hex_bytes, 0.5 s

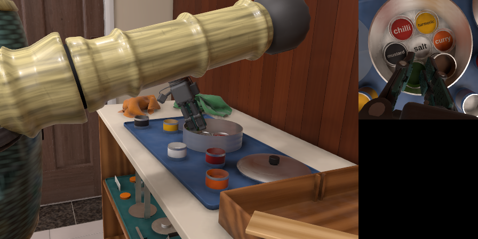R 66 321 1061, 42 91 -5, -12 1 -99, 24. Camera 386, 1 28 96, 100 -3 0

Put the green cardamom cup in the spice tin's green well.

7F67FD826800800800C85
